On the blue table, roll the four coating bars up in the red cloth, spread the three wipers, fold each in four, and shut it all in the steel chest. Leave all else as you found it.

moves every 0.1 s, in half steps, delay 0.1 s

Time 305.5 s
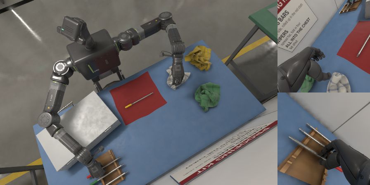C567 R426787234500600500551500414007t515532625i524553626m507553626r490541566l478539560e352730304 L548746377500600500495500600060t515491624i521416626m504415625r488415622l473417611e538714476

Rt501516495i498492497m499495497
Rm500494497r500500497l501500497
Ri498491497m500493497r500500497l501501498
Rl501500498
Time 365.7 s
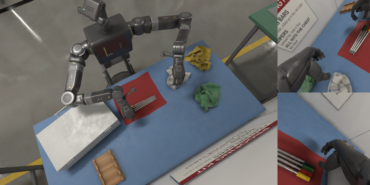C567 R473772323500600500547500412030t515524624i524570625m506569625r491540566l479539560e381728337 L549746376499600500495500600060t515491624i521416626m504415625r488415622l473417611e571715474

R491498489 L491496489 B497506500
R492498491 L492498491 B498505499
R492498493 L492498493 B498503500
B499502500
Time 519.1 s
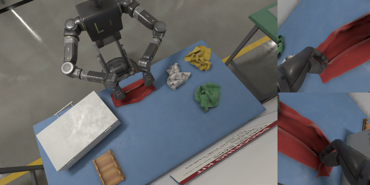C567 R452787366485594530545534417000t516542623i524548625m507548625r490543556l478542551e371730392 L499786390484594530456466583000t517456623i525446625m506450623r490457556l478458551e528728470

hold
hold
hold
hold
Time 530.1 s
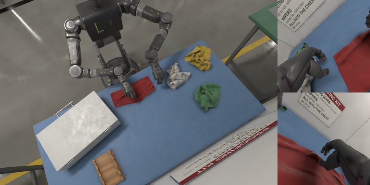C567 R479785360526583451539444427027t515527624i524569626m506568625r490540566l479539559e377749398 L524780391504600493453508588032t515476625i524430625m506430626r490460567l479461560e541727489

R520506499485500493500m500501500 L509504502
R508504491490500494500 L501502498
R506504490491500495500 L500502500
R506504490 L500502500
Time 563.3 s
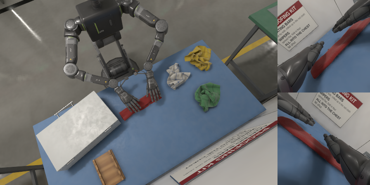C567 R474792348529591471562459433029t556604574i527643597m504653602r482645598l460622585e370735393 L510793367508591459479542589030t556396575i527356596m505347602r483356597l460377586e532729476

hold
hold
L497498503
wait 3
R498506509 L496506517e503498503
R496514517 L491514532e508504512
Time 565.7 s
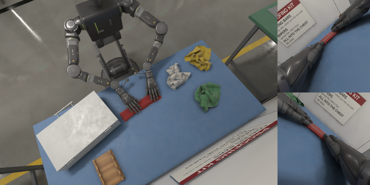C567 R475805350529591471562459433030t556604574i527644596m504653602r482645597l460624584e373743396 L510806373508591459479542588030t556396574i527355595m505347602r483356597l460377586e532737478

R510500479r500498502l500498502 L514500475t499500500i500501499
R510500479l500498503 L514500475i500500499
R510502479r500500501l500497504 L514500475i500500498
R510502479r500501499 L512500474i500499496
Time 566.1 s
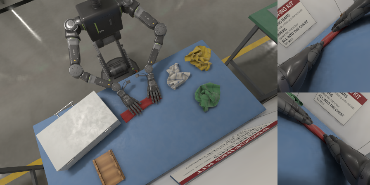C567 R477805346529591471562459433030t556604574i527643596m504653602r482643599l460625583e377743396 L513806368507591459479542588029t555396574i527357597m505347602r483356597l460377586e530738475

R510500479r500501499l500496505 L512500474t500500501
R510500479 L515500473i500499497
R509502481 L514500475i500501502
R510502482l500498502 L515500473t500501501i500500502
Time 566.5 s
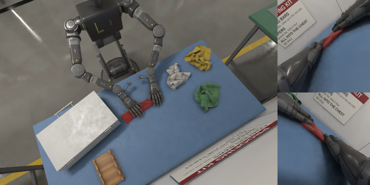C567 R479805341529591471562459433030t556604574i527643596m504653602r482645598l460623586e381743396 L516806362507591459479542588030t556396574i527355594m505347602r483356597l460377586e526738472

R510502479l500498501 L512500474t501501501i500502503
R510502479l500499500 L515500473t500501502i500501501
R510500479 L514500475
R510500479l500502498 L514502475
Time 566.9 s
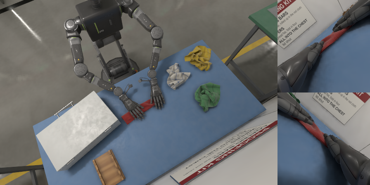C567 R482806337530591471562459433029t556604573i527643596m504653602r482645598l460621587e386742397 L519806357507591459479542588029t557396574i527357597m505347602r483356597l460377586e522738467

R510500479t499500501 L512502474t500501502
R509498481 L512502476
R505490488t499500502e518484500 L507492485t501502502
R500480497 L503482497t500501502e498476487
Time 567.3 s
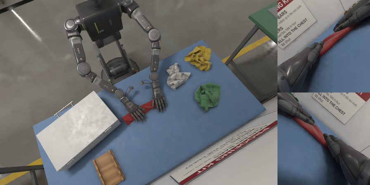C567 R484806333529591472562459433029t556604574i527643596m504653602r482645598l460623585e391741398 L521806352507591459479542588029t556396574i527357597m505347602r483356597l460377586e518738463

R499472504 L497474503e507470495
R498470506t497501500 L498470506t500499499
R498470506t496502500 L496470507
R496474505t498501499 L498472506
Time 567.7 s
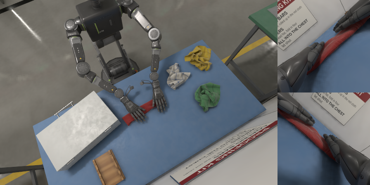C567 R484801333529591471562459433029t554604575i527643596m504653602r482645598l460623585e389737396 L521801351508591459479542588030t556397575i527357597m505347602r483356597l460377586e520732464

R497484503t501500500 L499482504t501500499
Rt503499500 Lt499500500
Lt499500500
Rt499500500
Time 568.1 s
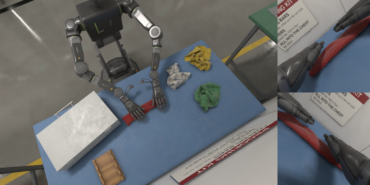C567 R484798333529591471562459433029t556604575i527643596m504653602r482645598l460623585e388735395 L521798352508591459479541589029t556396574i527357597m505347602r483356597l460377586e521731464

Rt499500500
R498496506 L498496506
R485484527t501500500 L494484529
R471468552 L490468555
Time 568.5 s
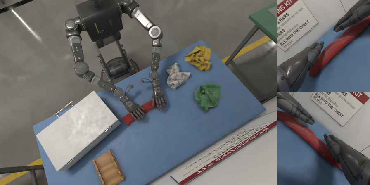C567 R483798334529591471562459433029t555604575i527643596m504653602r482645598l460623585e386735395 L521798353508591459479541589030t555396574i527357597m505347602r483356597l460377586e523730466

R461456567e427478484 L487456573
R460456571e431476488 L484454576
R458460570t501500500e438478492 L484458576
R460462568e444480494 L486460575
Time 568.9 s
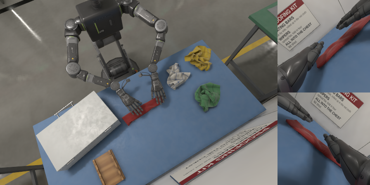C567 R476790347530591471562459433029t556604575i527643596m504653602r482645598l460623585e371731392 L519790367508591459479542588030t555396574i527357597m505347602r483356597l460377586e535724478

R460462568t499500500e447480497 L486460575e536464553
R461462569t497501500e453480499 L486460575
R461458569e456480502 L486458575
R462462568t499501500e459478502 L487460573
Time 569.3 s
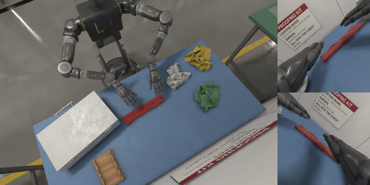C567 R468782361530591471562458433029t555604575i527643596m504653602r482645598l460623585e360727392 L516782382508591459479542588030t555396574i527357597m505347602r483356597l460377586e542717490

R474476546t501500500e475488502 L491474550
R490490518
Rt501500500
Rt502499500
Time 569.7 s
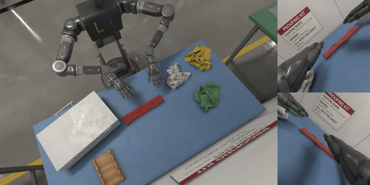C567 R463778368529591471562459433029t555604575i527643596m504653602r482645598l460623585e357726392 L514777390508591459479542588030t555396574i527357597m505347602r483356597l460377586e544715494

Rt499500500
hold
Rt499500500
hold
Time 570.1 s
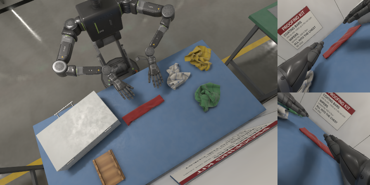C567 R464778368529591471562459433029t555604575i527643596m504653602r482645598l460623585e357726392 L514778390508591459479541589030t555396574i527357597m505347602r483356597l460377586e544715494

L499498502
hold
hold
hold
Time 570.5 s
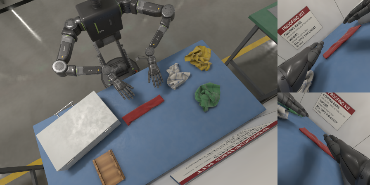C567 R464778368529591471562459433030t555604574i527643596m504653602r482645598l460623585e357726392 L514778390508591459479541589030t555396574i527357597m505347602r483356597l460377586e544715494

hold
hold
Lt503502501i500501502
Lt519519511i499509510m500506506r500507508l500501501
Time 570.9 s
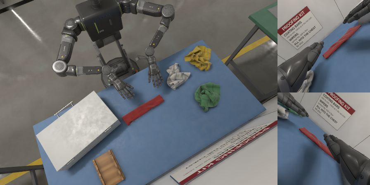C567 R464778368529591471562459433030t555604574i527643596m504653602r482645598l460623585e357726392 L514778390508591459479541589030t555396574i527357597m505347602r483356597l460377586e544715494

Lt522547530i498522520m501520516r502550524l503522515
Lt499575543i498529522m501536521r506592504l511562514
Lt456589539i498527517m501537516r507589463l517577483
Lt445569520m501523507r504549451l513555459
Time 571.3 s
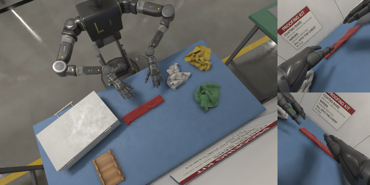C567 R464778368529591471562459433030t555604574i527643596m504653602r482645598l460623585e357726392 L514778390508591459479541589062t571456613i525382619m506376622r487433614l468424603e544715494

Lm501512502r502512469l511519463
Lt483518497
Lt490507498m500502500r500500494l501500495
Lt493503499
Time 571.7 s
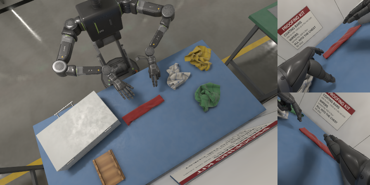C567 R464778368529591471562459433030t555604574i527643596m504653602r482645598l460623585e357726392 L514778390508591459479541589096t521511624i524393624m506394626r490460571l479461561e544715494

Rt509494503i499496505m501499502r500499501 Lr500500496
Rt522470519i499488513m501489511r501480515l500494506 Li500501500
Rt516441537i498474522m502472520r503435521l505463519 Lr500500499
Rt483417544i498473519m502464519r506405490l514427504
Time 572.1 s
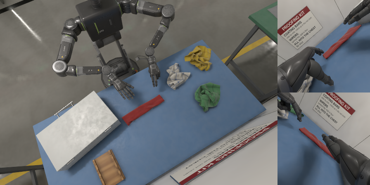C567 R464778368529591471562459433039t572587586i526635606m505646609r483631609l461618590e357726392 L514778390508591459479541589096t515512623i524394624m506394625r490460566l479461560e544715494

Rt445415531i498476514m501469512r507423456l517428470
Rt446443512i499486506m500481504r503464454l507458458
Rt469470499m500491501l506491474
Rt491488497i500498501r500499493l504500493
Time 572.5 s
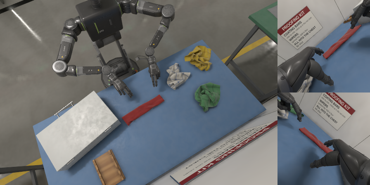C567 R464778368529591471562459433096t524495625i524606624m506608625r490540573l477538566e357726392 L514778390508591459479541589096t515512623i524394624m506394625r490460566l479461560e544715494

Rt494495498r500500495l502500496
R499496504t494508501i500491502m500496500r500501496 L506492505503498500500t500497501i500509501m500504500
R500490513502502501500t496514501i500485501m500490500 L527476515509490502500t500491502i500514502m500510500
R501486520502506504500t499514501m500488500 L547460525515484505500t500488501i500513501m500512500
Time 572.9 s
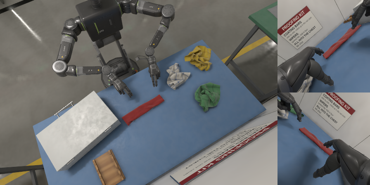C567 R464778368529591471562459433094t516493624i524600626m506604625r490540567l479539560e357725392 L516777390508592461478540589096t515510624i524400625m506396625r490460566l479461560e544713495

R503482524502506504500t500505500i500497499m500488500 L556454530516482506500t500488500i500506500m500512500
R502484525502506504500t500503500i500497500m500495500 L558452531517482504500t500492500i500503500m500505500
R503484524503506505500t500502500i500498500m501500500e510496498 L558454531517482504500m500504500e500448524
R503484524505506504500t500507500i500496500m500499500r500500499l500501499e520486496 L559454530517482504500t500497500i500503500
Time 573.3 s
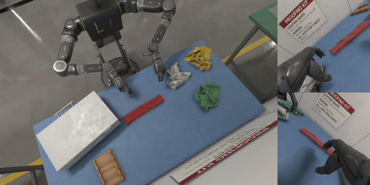C567 R464775373525593472560462430074t515503624i524591625m506592625r490540567l479539560e360724392 L527768397509596472465529589072t515497625i523410625m506408625r490460566l479461560e545703501

R504484522505506504500t500501500i500499500m500497500 L560456528517482504500t500501500i501500500m500501500
R504486522502504504500 L565462529517484504500t500499500i500501500m500502500
R508484525497498500500l500500501 L572466530515490505500t500501500i500499500m500501500e502478531
R508488525497492497500 L578474533513496506500e504486532
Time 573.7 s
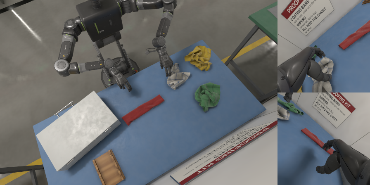C567 R465772377522594473559465427069t515505624i524589625m506590625r490540566l479540559e363722391 L540760403508599485454517587070t515496625i524411626m506411625r490460566l479461560e546696507

R510490525495488496500 L580478532510500506500e504490532
R512490523495488496500 L583482532510500506500
R513490522495488496500 L586482532512500505500
R513488522495488496500 L584480531512500505500
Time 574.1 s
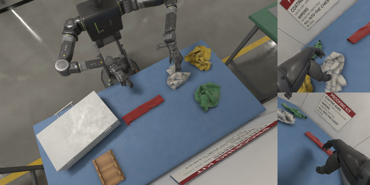C567 R468770382526592472563462433070t515505624i524589625m506590625r490540566l478539560e364722391 L558757410503600493453508588070t515496625i524411626m506411625r490460566l479461560e547696513

R512490523497486495500 L583482532510500504500
R510490522497488495500 L573486529509500505500
L542488518
hold
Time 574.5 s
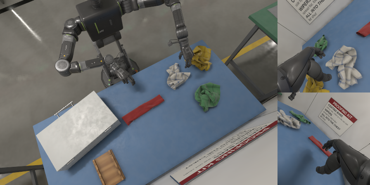C567 R471769386531591472568458440070t515505624i524589625m506590625r490540566l478539560e364722391 L574754416499600500452500588070t515496625i524411626m506411625r490460566l479461560e547698514

R497498500
hold
hold
L497498500
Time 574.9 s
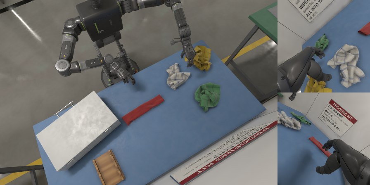C567 R471769386532591472568458440070t515505624i524589625m506590625r490540566l478539560e364722391 L574754416500600500453500588070t515496625i524411625m506411625r490460566l479461560e547698514

hold
L498498499
hold
L496496499
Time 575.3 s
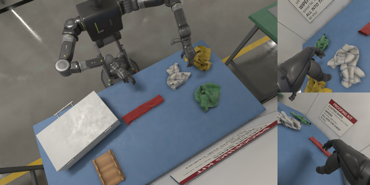C567 R471769386531591472568458440070t515505624i524589625m506590625r490540566l478539560e364722391 L575754416500600500453500588070t515496625i524411626m506411625r490460566l479461560e547698514

hold
hold
L477516509492496493500i500501500m500501500
L454534516485490487500t500495500i500506500m500507500
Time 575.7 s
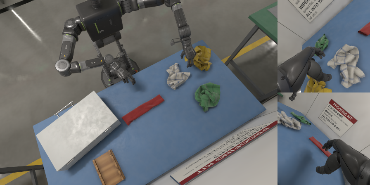C567 R471769386531591472568458440070t515505624i524589625m506590625r490540566l478539560e364722391 L573755416501600498452502588070t515496625i524411625m506411625r490460566l479461560e547698515

L440542520481488486500t500490500i500512500m500512500e509528548
L442540518479488487500t500490500i500512500m500512500e507530538
L442544518479488487500t500490500i500505500m500505500
L443544517481488486500t500501500
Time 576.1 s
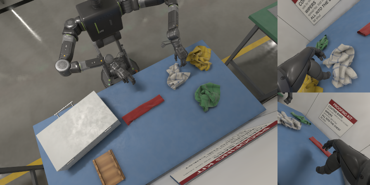C567 R471769387531591472568458440070t515505624i524589625m506590625r490540566l478539560e364723391 L562764419512598485446519582047t515485625i524423626m506424626r490460566l479461560e549703524

L442540516481488486500t500495499i500505499m500505499r500500499l500500499
L444540515479488487500t500499500i500503500m500503500r500499500l501500500
L455536509485492493500t500493500i500505500m500505500
L469536502i500504500m500504500r500500501l500500501
